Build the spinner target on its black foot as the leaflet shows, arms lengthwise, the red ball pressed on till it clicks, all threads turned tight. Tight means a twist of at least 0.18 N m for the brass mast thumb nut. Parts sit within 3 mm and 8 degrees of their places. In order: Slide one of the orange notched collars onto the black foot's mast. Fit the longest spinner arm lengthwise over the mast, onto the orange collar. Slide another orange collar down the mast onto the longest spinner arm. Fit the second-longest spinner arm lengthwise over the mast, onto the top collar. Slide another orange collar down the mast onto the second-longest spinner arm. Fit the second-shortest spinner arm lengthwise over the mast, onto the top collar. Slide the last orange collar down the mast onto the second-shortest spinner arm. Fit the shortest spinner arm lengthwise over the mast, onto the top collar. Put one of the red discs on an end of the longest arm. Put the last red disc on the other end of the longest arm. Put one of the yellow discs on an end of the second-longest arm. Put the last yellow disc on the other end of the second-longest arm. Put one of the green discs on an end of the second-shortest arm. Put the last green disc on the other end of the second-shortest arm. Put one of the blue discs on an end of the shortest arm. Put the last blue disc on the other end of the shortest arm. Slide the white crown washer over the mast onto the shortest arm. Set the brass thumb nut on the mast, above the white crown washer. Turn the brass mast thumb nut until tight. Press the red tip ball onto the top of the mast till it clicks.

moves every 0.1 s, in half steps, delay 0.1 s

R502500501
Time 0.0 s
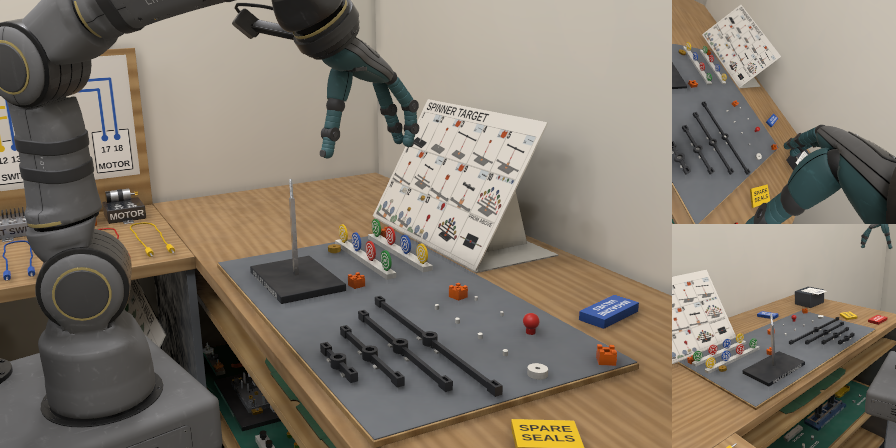C517 R512535441500600501581500558081t513490603i518589604m503590605e424511454

B501504497
B503515489
B506530479
B510544470
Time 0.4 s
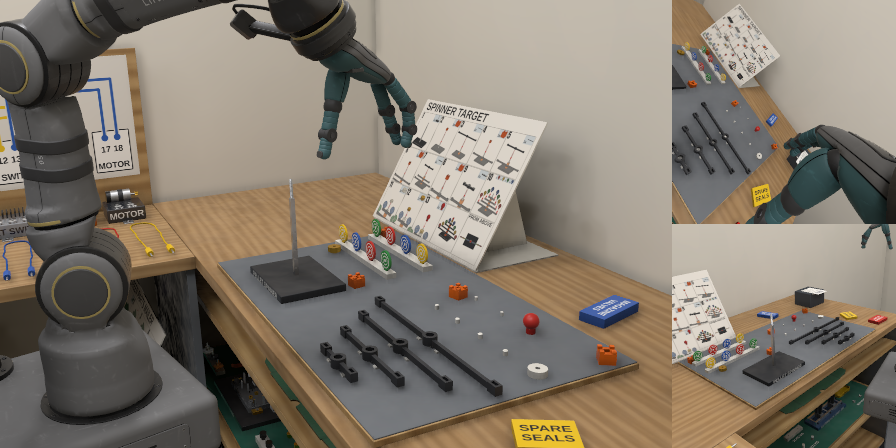C517 R510535442500600501582500557081t513490603i518589604m503590605e423511456

B512553464
B513557460
B513557460
B512553463
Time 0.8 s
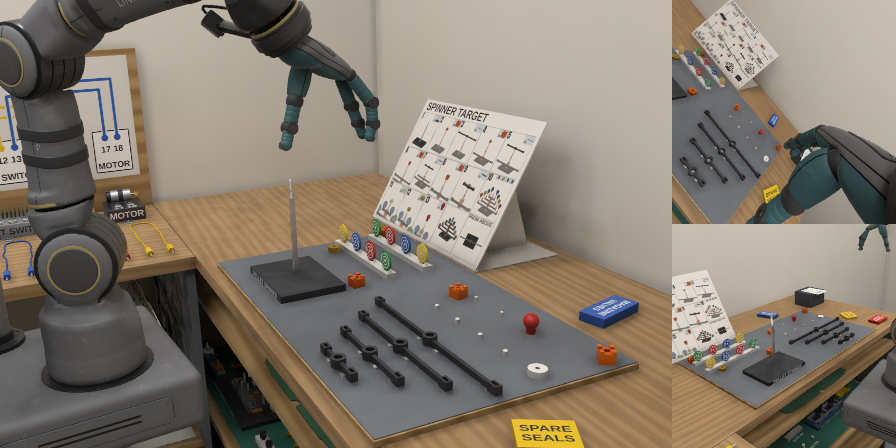C517 R500535453500600501588500548081t513490603i518589604m503590605e416511474

B510544469
B507531478
B504516489
hold
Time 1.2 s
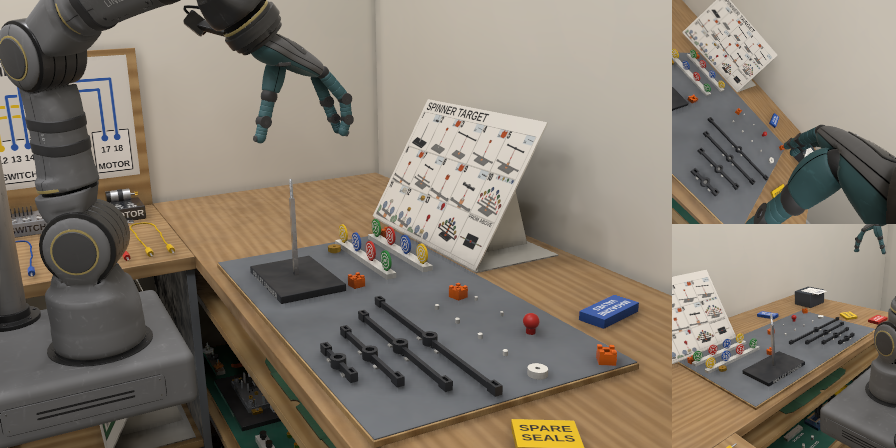C517 R493535463500600500591500540081t513490603i518589604m503590605e411511492

hold
hold
hold
R502498500
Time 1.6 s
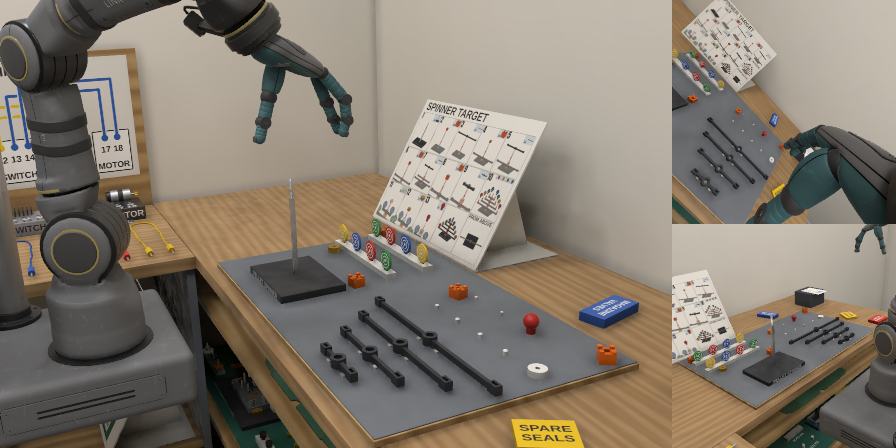C517 R493535462500600501591500540081t513490603i518589604m503590605e411511493

R502490500e500490500
R502480500e500478500
R502476500e500474500
R502484500e500482500
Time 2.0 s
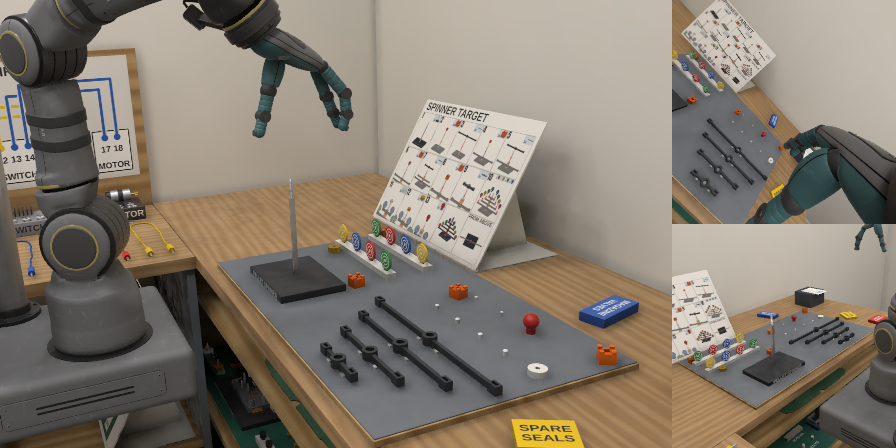C517 R493532462500600501591500540081t513490603i518589604m503590605e411510493

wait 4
Ri501500500
Rm501500500
Ri502500500m502500500
hold
hold
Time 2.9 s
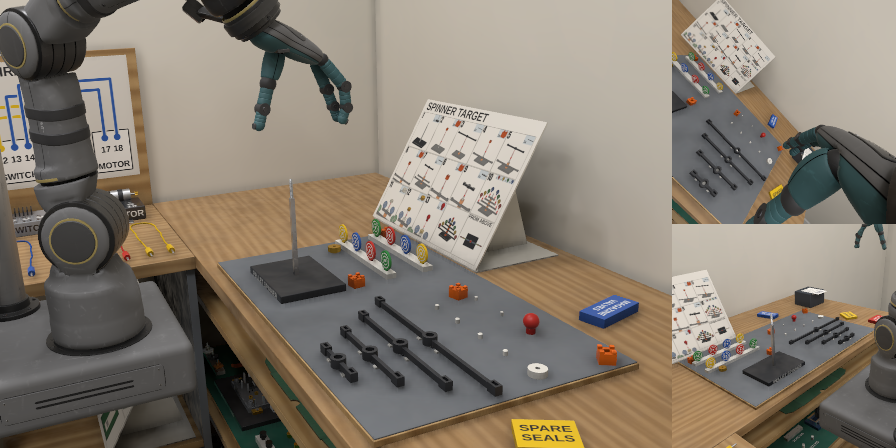C517 R493531462500600501591500540081t513490603i520589604m505590605e411508493

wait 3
R511504509502500502500t500505501i500492501m500494500
R524512522506498503500t500511501i500486501m500489500
R544534543510496505500t500511501i500487501m500488500
R558558560513494507500t500512500i500489500m500488500
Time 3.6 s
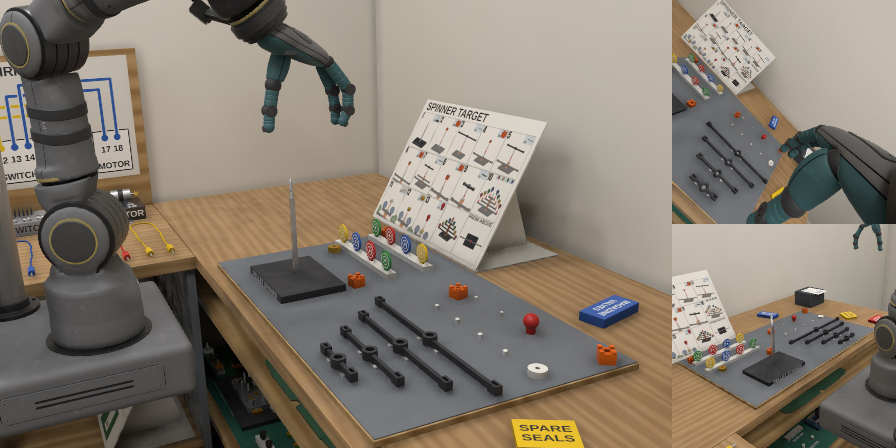C517 R496532465499600503591500541070t513497605i520578606m505582605e412508493

R569576571513492509500t500511500i500489500m500488500
R573582574515492510500t500512500i500490500m500488500
R573584574515492510500t500512500m500488500
R573584574517494510500t500505500i500495500m500495500
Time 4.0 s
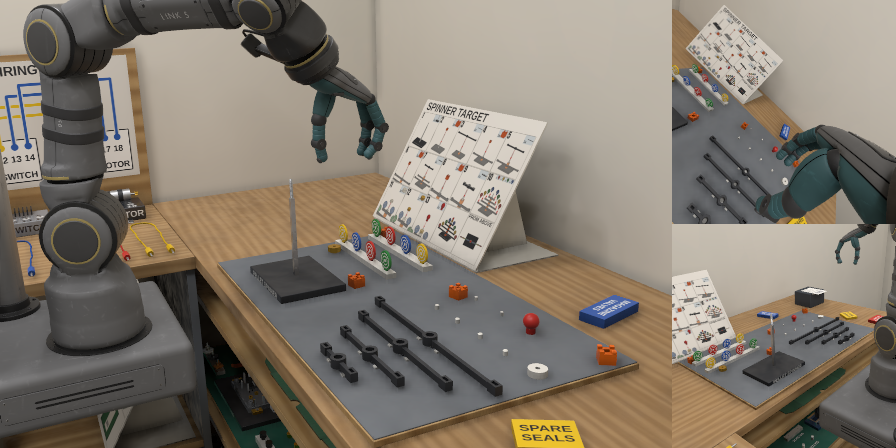C517 R508546478493599511589501545043t513510605i520566606m505567605e419508494

R573584575517494508500t500503500i500496500m500496500
R573584575517492508500t500499500i500499500m500499500
R573584574515492508500t500507499i500496499m500495499
R573584574515492508500t500502500i500499500m500499500
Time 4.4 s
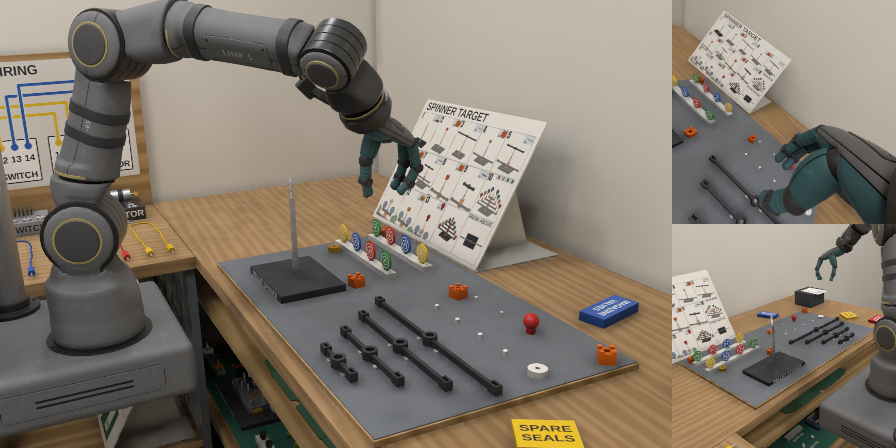C517 R521561491486597521587502550035t513514605i520562606m505562605e432510496

R573584574515494508500t500505499i500497499m500497499
R573584575517494508500t500499500i500501500m500501500
R573584574517494508500
R573584574517494508500
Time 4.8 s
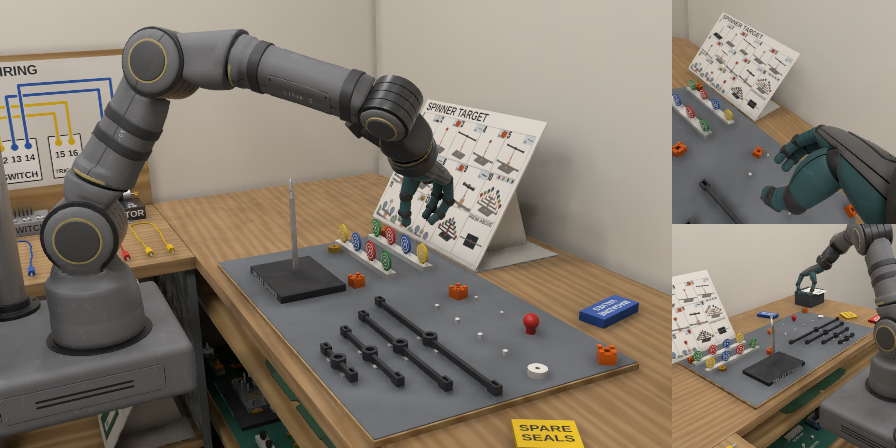C517 R534576505479593530584502554029t513518604i520560605m505560605e448517498

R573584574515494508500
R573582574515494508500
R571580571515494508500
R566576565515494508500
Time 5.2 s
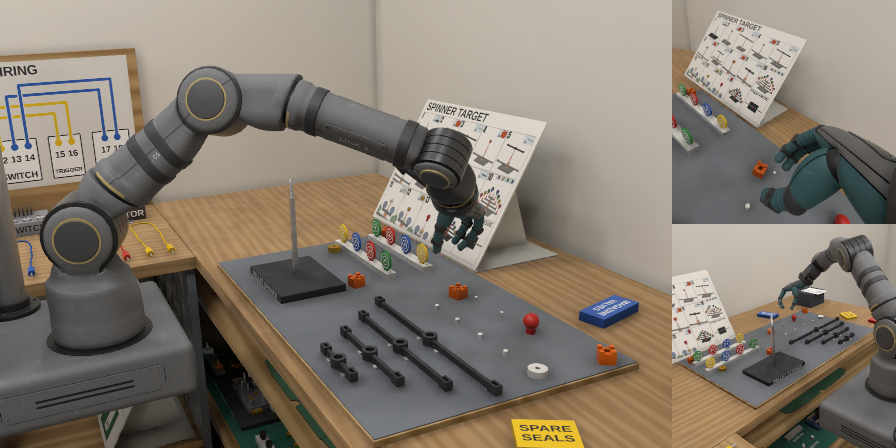C517 R547592519472589537582502557031t513517604i520561605m505561605e464530500

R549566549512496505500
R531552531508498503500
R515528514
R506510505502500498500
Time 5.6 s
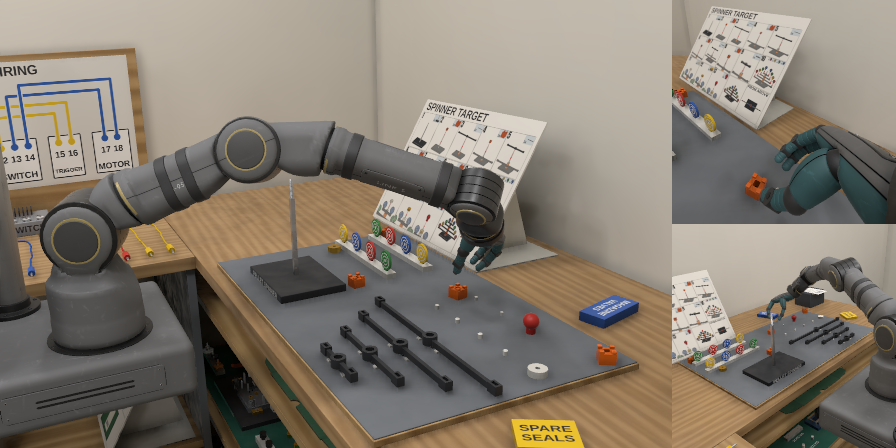C517 R555603528467585542580501560031t513517604i520561605m505561605e474547500

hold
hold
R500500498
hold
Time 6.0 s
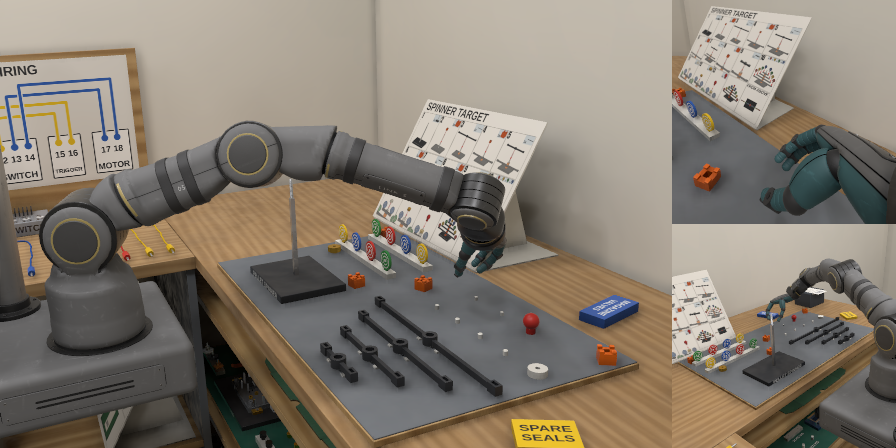C517 R555604528468585542580500560031t513517604i520561605m505561605e475549499

R500500498
R500498498
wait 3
R489492509500498500500
R474486520500494500500
R450486539500488500500
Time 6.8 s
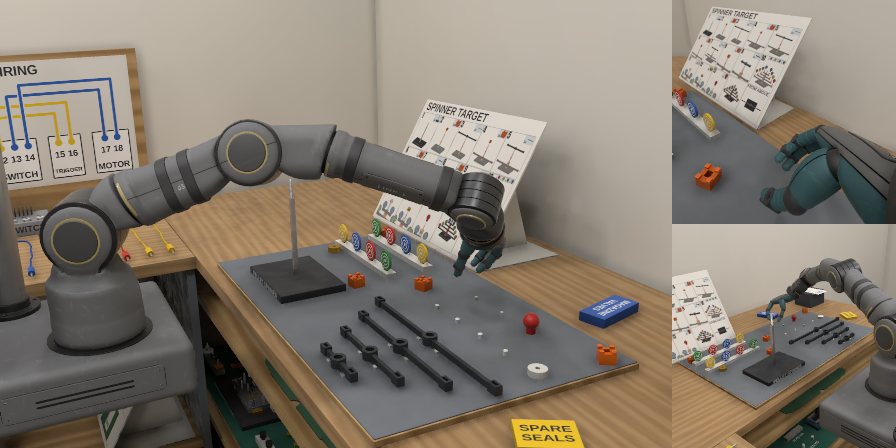C517 R554603529468585542580500560031t513517604i520561605m505561605e475548499

R435494550500486500500
R441506546500486500500e473458528
R459514532500490500500
R478514516
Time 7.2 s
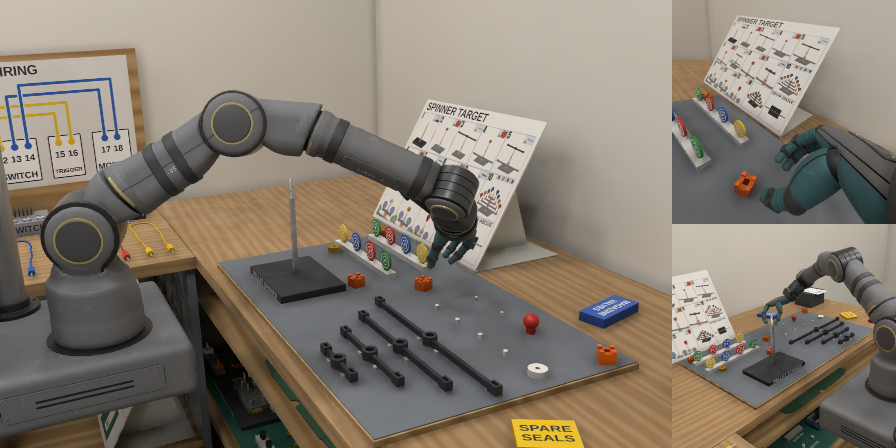C517 R544603536465585540575500566031t513517604i520561605m505561605e470538503

hold
hold
hold
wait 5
R497514510500498500500
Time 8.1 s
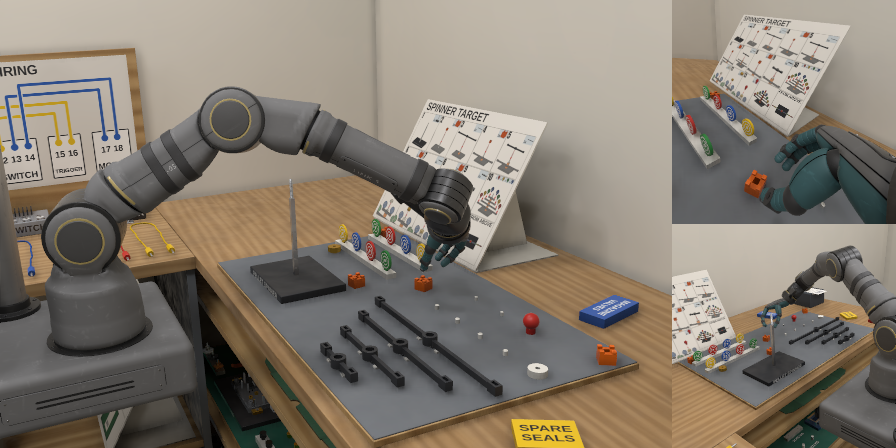C517 R542604538464585539574500567031t513517604i520561605m505561605e469537505

R494528518500496500500
R491538525
R490540523500496500500
R488536519
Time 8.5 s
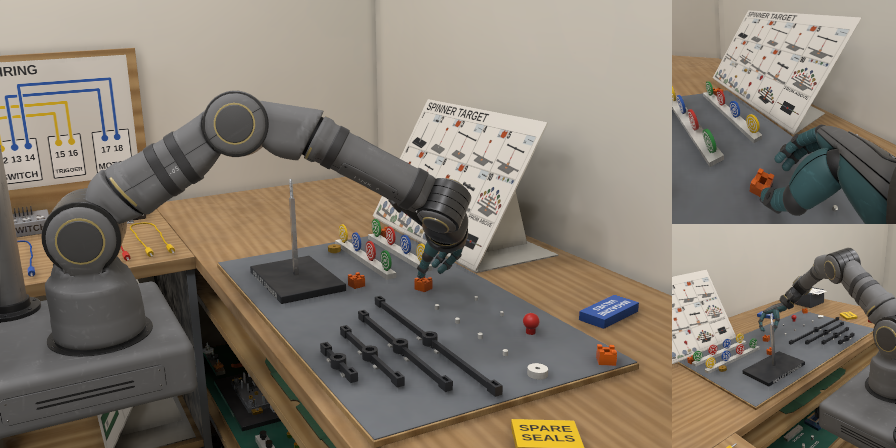C517 R541609541464585538573500569031t513517604i520561605m505561605e469539506

R487532513
R491518507
hold
hold
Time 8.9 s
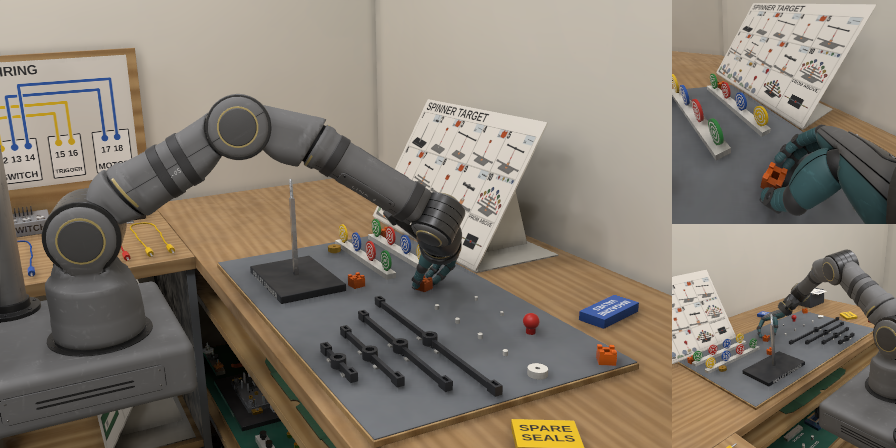C517 R539615543463585538572500569031t513517604i520561605m505561605e470540507

hold
Rt500505500i500496500m500496500
hold
Ri500495500m500496500
Rt500504500i500495500m500496500
Rt500503500i500495500m500496500
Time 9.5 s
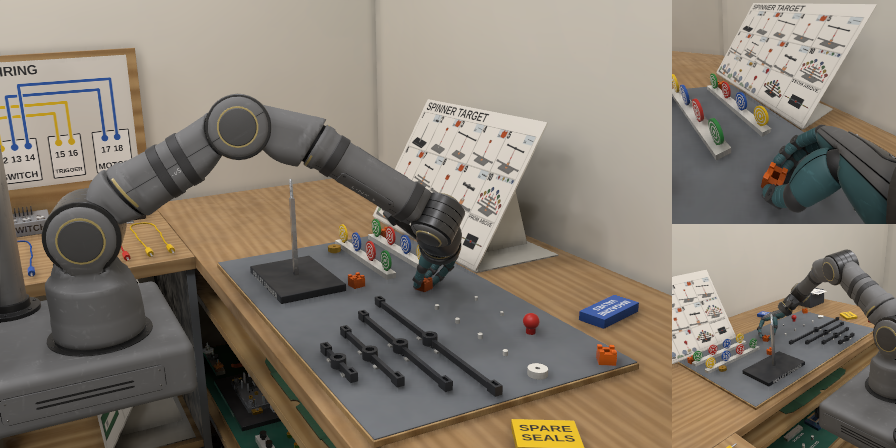C517 R539615543463585538572500569023t513521604i520557605m505557605e470540507

Rt500504500i500495500m500496500
Rt500501500i500499500m501500500
Rt500507498i499497499m500498499
Rt501514496i499494498m500495498
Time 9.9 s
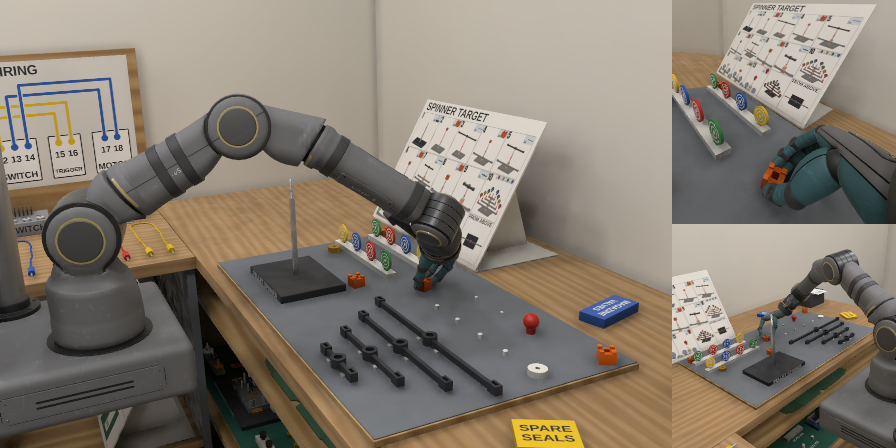C517 R539614543463585538572500569019t513522605i520554606m505554605e470540507

Rt502518494i499492497m499492497
R500490500t502516495
R500472500t502517495i499491497m499491497
R490450503500502500500
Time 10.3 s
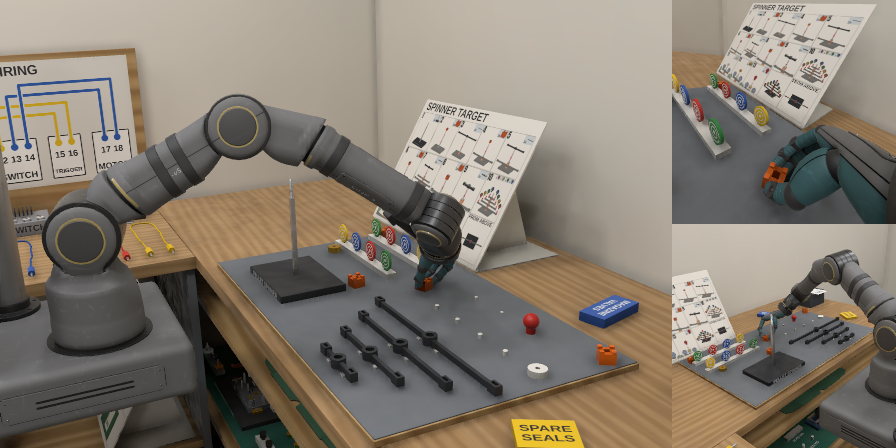C517 R539614543463585538572500569017t513524604i520554605m505554605e470540507

R471432507500506500500m500492497
R448420513500510500500
R430414517500514502500
R420412520500514502500
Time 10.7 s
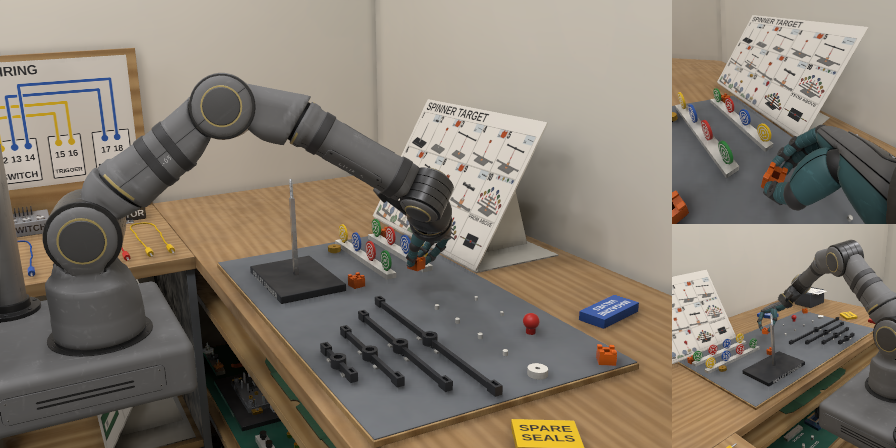C517 R535603545465585539574500567017t513524604i520554605m505554605e463531507

R418412520500516500500
R418412520500516500500
R418414520500516500500
R415414522500514502500
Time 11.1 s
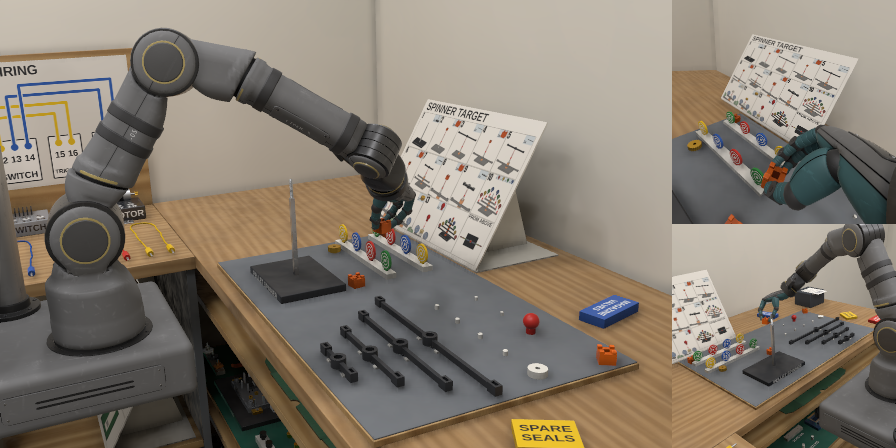C517 R520587548469585543581500559017t513524604i520554605m506554605e444516506

R415414522500514502500
R413416522500516502500
R411418521500516500500
R409432523500516500500
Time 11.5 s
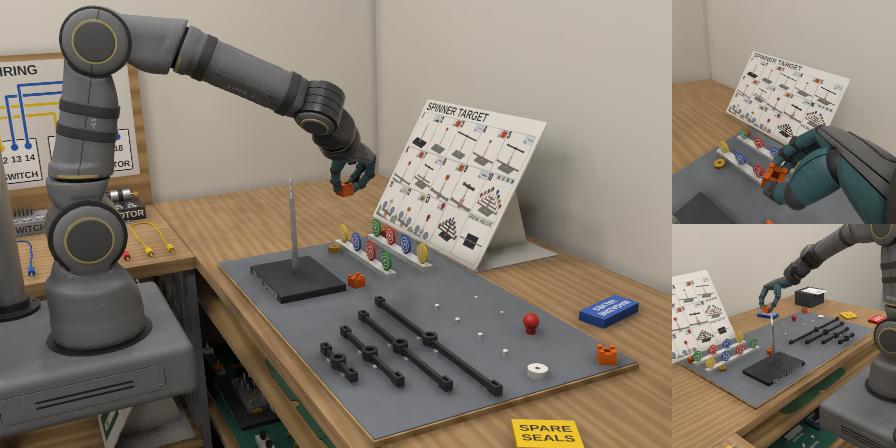C517 R505572553473585546586500550017t513524604i520554605m506554605e423508500

R407450525500514500500
R422478520500512502500
R444502515500508502500
R471516507
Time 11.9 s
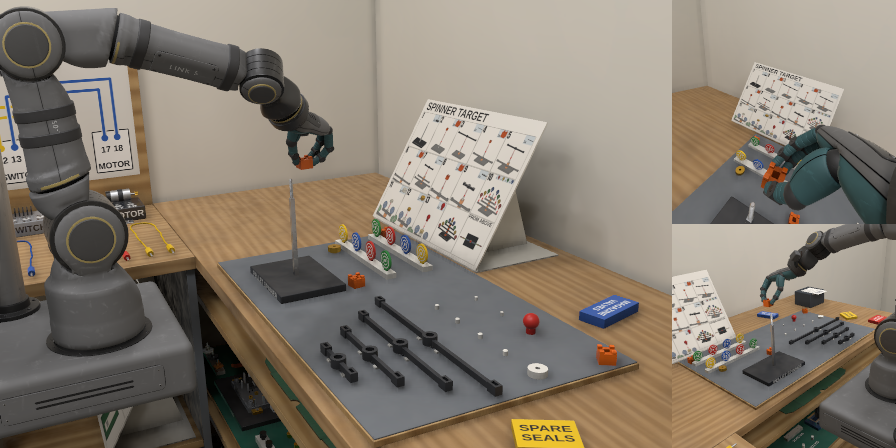C517 R488562557478585548591499542017t513524604i520554605m506554605e405508492

hold
R498504502
R500500500
hold
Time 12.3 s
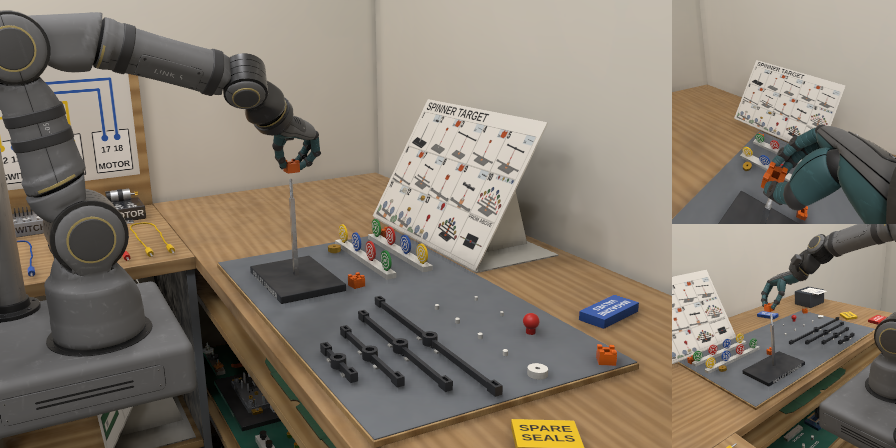C517 R484564558479585549592500540017t513524604i520554605m506554605e401509491

hold
R502502498498502500500
R500506496498504498500
R499508494498504498500
R497508494498504498500
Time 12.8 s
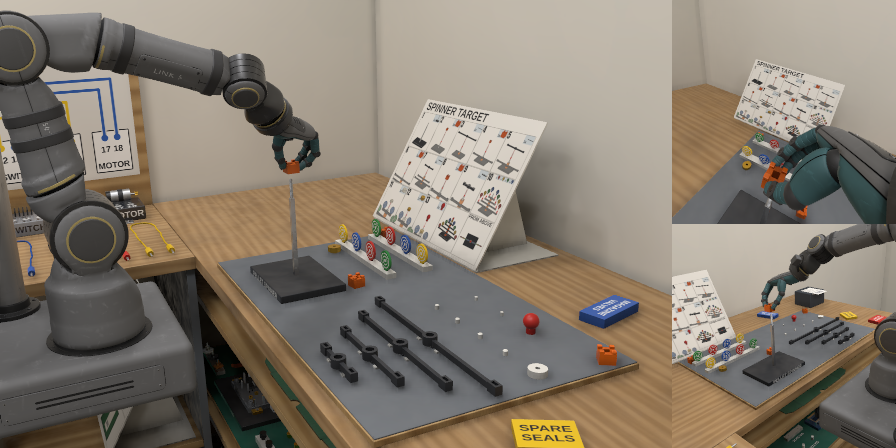C517 R484565558479585548592500539017t513524604i520554605m506554605e401509491

R498510496
R500512498
R502520498
R502526498
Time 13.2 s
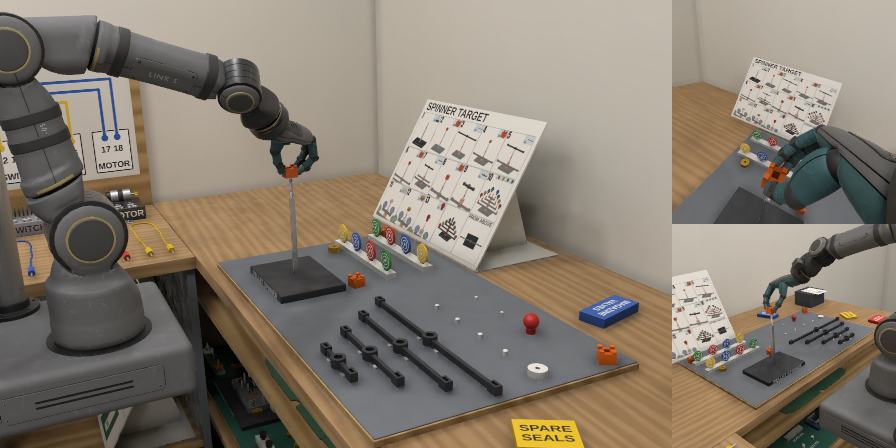C517 R483567557481586548593500538017t513524604i520554605m506554605e400510490

R502532500
R502532500
R502528500
R502522498
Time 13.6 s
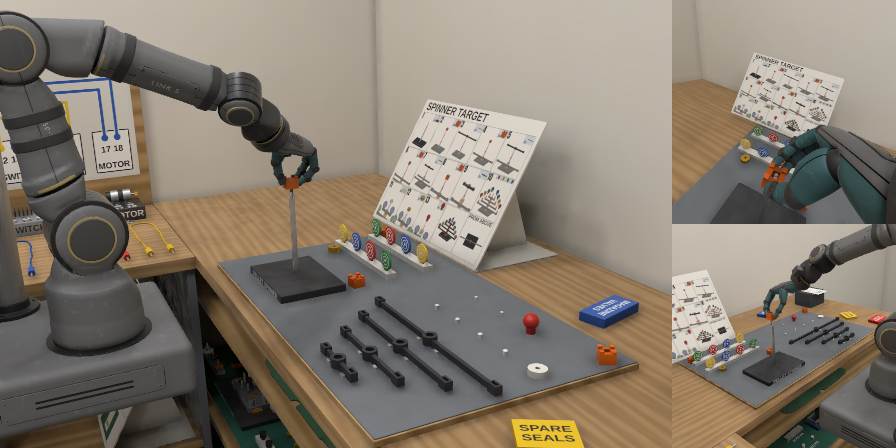C517 R483572557481586548593500538017t513524604i520554605m506554605e402509491

R502518500
R502518500
R502512500
hold
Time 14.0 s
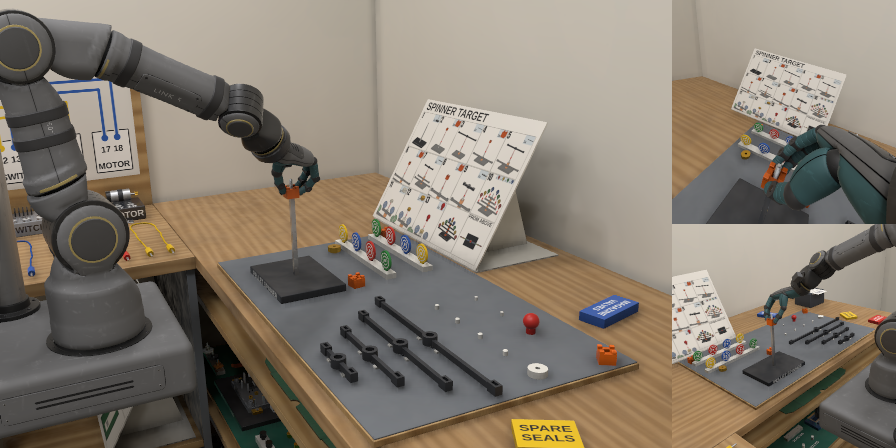C517 R483576557481586548593500538017t513524604i520554605m506554605e403509491

hold
hold
R502524498
R502550500
R502574500
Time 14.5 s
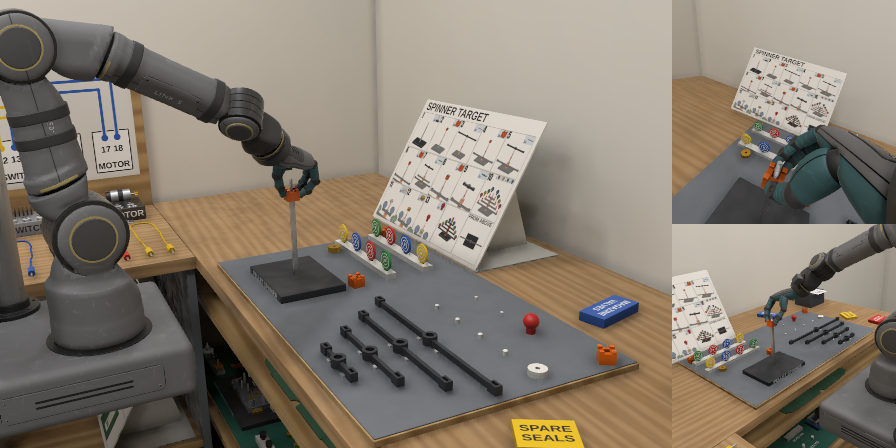C517 R483577557481586548593499538017t513524604i520554605m506554605e404509491

R502584500
R500592500
R500594500
R500592500500500500500
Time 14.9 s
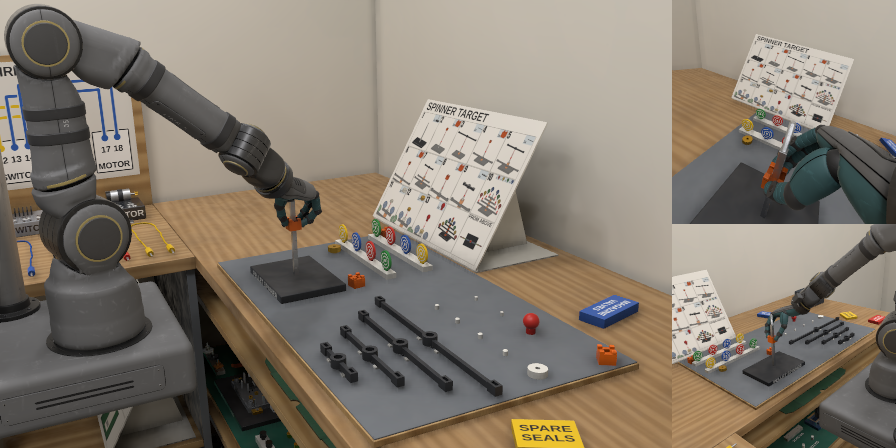C517 R483592557481586548593500538017t513524604i520553605m506554605e413508494

R500586500
R500568500
R502548500
R502524500
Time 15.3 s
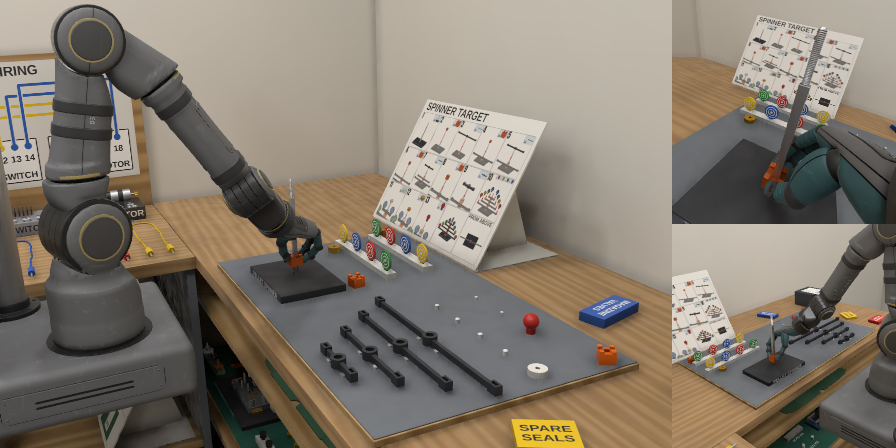C517 R483608557481586548593500537017t513524604i520554605m506554605e424508503

Rt503517495m499491496
hold
hold
R500500500t501509498i499495499m500496499
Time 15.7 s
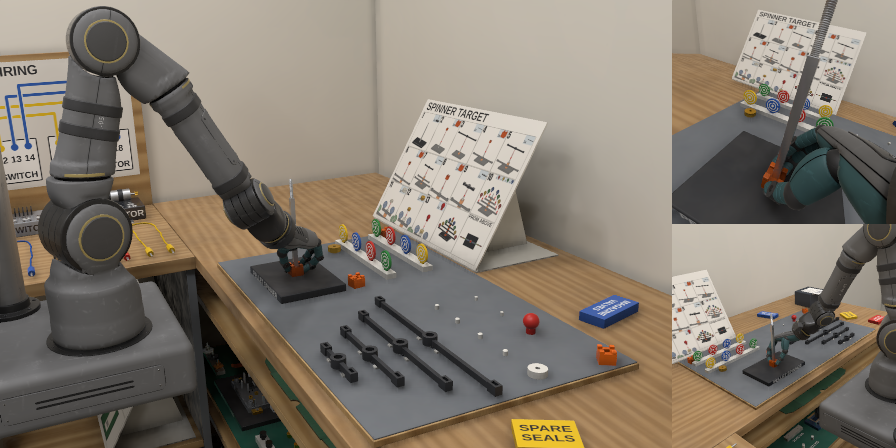C517 R483611557481586548593500537017t513524604i520553605m505554605e426509505

Rt499500500i500499500m501500500
Rt500499500i500501500m500501500
Rt500499500i500502500m500502500
Rt500498500i500502500m500502500
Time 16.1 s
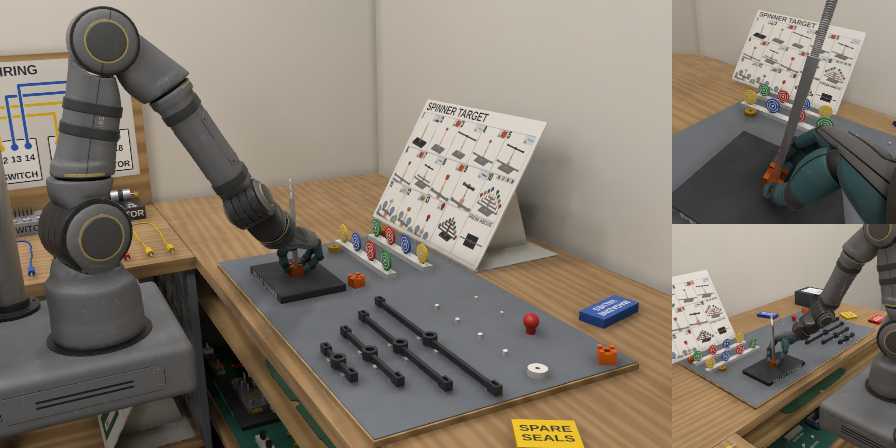C517 R483611557481586548593499537020t513522605i520555605m505555605e426509505

Rt500498500i500503500m500503500
Rt500495500i500505500m500505500
Rt500496500
hold
hold
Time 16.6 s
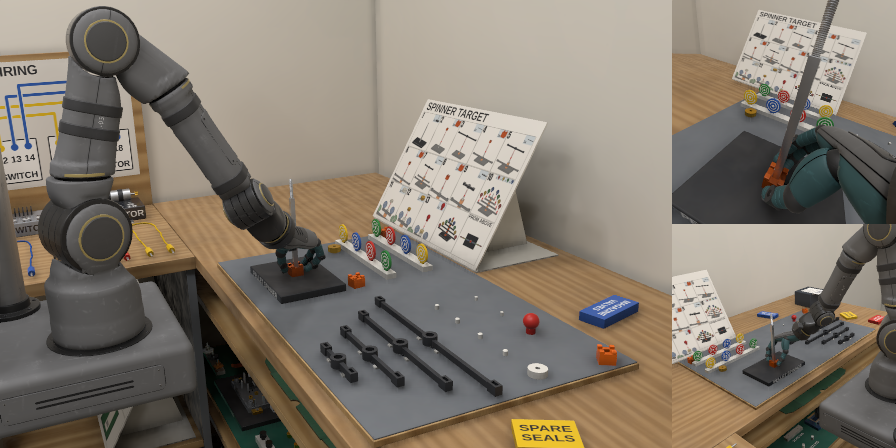C517 R483611557481586548593499537029t513518605i520560605m505560605e426509505

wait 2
R505496490
R511492475
R518486458
R525484446
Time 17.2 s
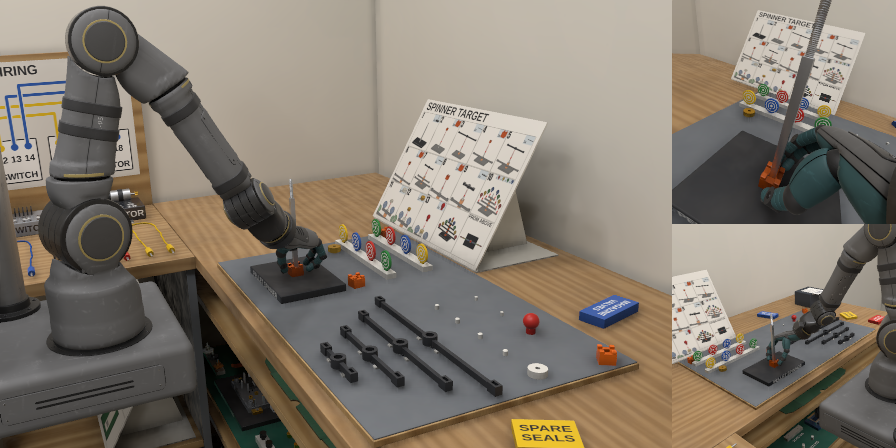C517 R484610555481586548593499537031t512517605i520561605m505561605e426509505

R536484435498500500500
R550486424496500500500
R561488414494500499500
R569488406494498497500
